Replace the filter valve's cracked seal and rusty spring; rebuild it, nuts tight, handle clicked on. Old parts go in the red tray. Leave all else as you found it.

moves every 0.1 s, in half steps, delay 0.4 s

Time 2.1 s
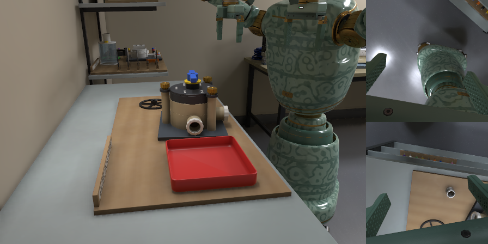C521 R545534552500600499550499413110e528486622 L595533496499600499450501587110e654489455

hold
B501501499
B502504498
R500500500 L500500500 B504507496
B507511493
B509515491
B511519489
B513522487
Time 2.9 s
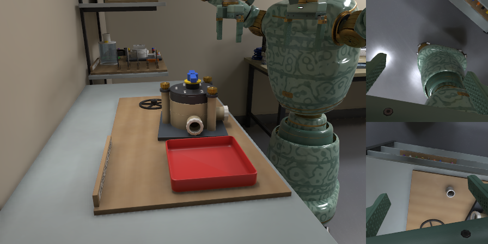C521 R545534551500600499549499413110e528486621 L595533494499600499451501587110e653489453

R502498500 B515524485
B517527484
B518530482
B520533480
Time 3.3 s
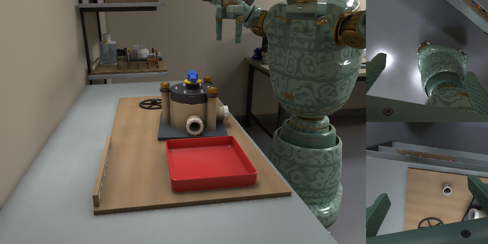C521 R543534547500600499547499411110e528486618 L592533488499600499453501588110e650489447

B521535479
B522536478
B523537478
B525539477
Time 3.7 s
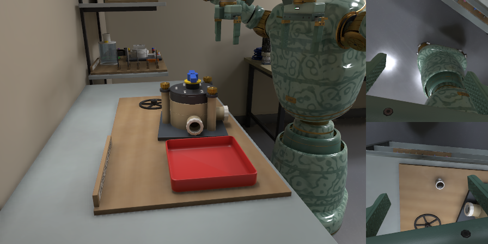C521 R540534537500600499541499409110e529486608 L585533475499600499458501591110e640489429

B525540476
B525540476
B525540476
L502498502 B525540476
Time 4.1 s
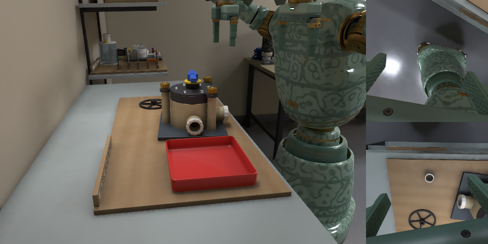C521 R536534527500600499536499407110e530486600 L578533463499600499464501593110e631489416

B524539476
B523538476
B523537477
B522536479
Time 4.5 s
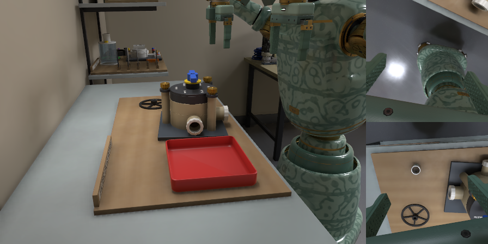C521 R530534515500600499529499404110e529486588 L567533448499600499471501596110e617489397

B521534480
B519531481
B518529483
B516526484
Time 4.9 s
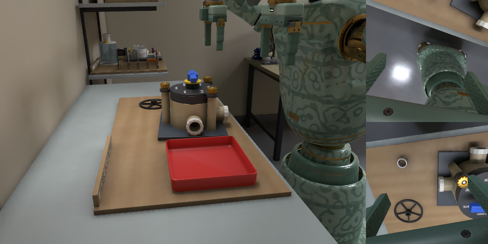C521 R524534504500600499522499402110e529486577 L556533435499600499478501598110e602489381

B514523486
B512520488
B510517490
B508514492
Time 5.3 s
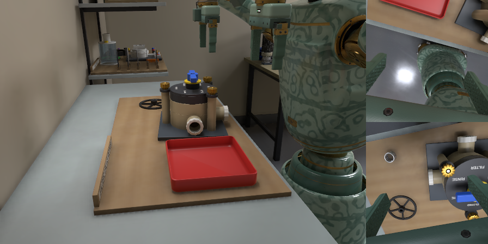C521 R519534495500600499516499401110e527486568 L547533424499600499483501599110e589489367

B506510494
B504506496
hold
hold
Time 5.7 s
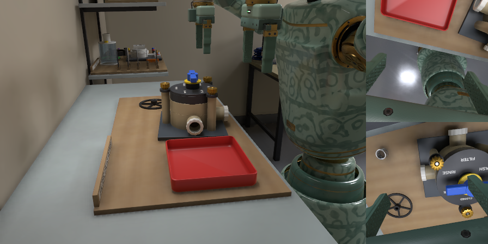C521 R515534490500600499513499401110e526486562 L540533418499600499487500599110e580489359

hold
hold
hold
R502494500 L502494500
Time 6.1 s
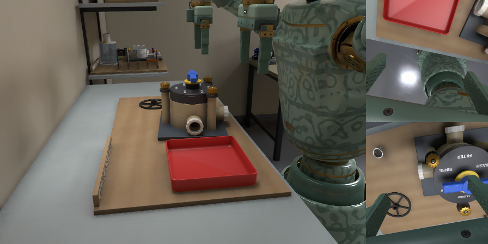C521 R514534489500600499512499401110e525486560 L539533417499600499488500599110e577489357

R504478501e508480501 L504480501e508478503
R506460501500500502500e516460500 L504462501500500502500e515458506
R506450501e520450497 L506448501e517446508
R504448499e520448497 L504446499e516444510
R498450500e520450497 L498450500e514446510
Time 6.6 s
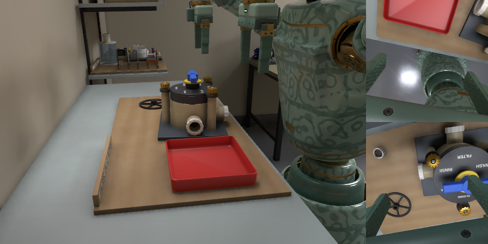C521 R514532489500600499512499401110e526484560 L539532417499600499488500599110e578487357

R498460500e516458498 L498460500e509454509
R498468500e512464496 L500468500e507460505
R498476500500500500500e510468497 L498476500500500500500e505464505
R498490500e504484499 L498490500e501480504
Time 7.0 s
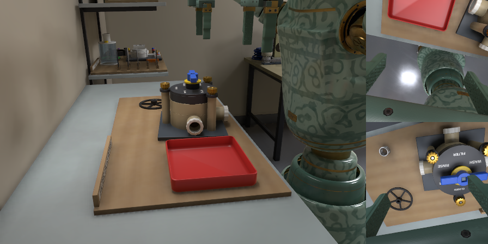C521 R515522489499600499512500401110e530475560 L540521417498600500488500599110e581478358

R498500500e500498500
Re500500498
L500498500500500500500
hold
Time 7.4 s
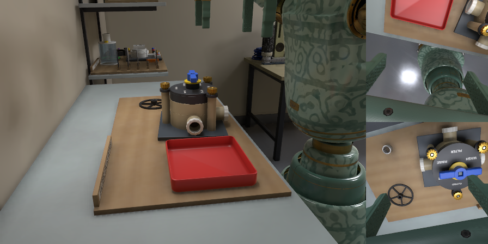C521 R514516489500600499512500401110e533466559 L539515417499600499488501599110e583468360

R502498502500504500500
R499502510500522500500
R497508521500546500500
R497512533500570500500
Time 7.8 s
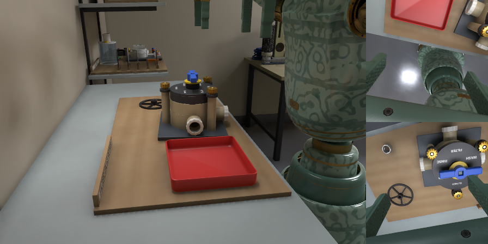C521 R514516489500600500512500401110e533466559 L539515417499600499488500599110e583468360

R496514541500588500500 L501500504500502500496
R494514543500596500500 L494504513500512500500
R494514543500598500500 L486512528500526500490
R494516543500598500500 L471524551500546500500
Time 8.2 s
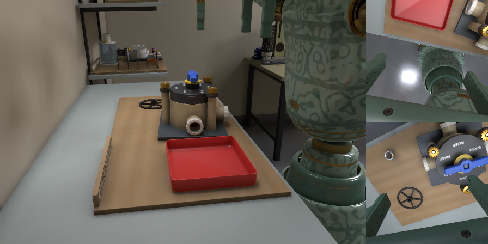C521 R513518493500600500479500402110e533468563 L539515417499600499488500599110e583468360

R494516543500598502500 L458534571500564500489
R492514544500598502500 L451540582502576500500
R494514543500596500500 L450544586502580502488
R496516541500596500500 L448544588502582502500
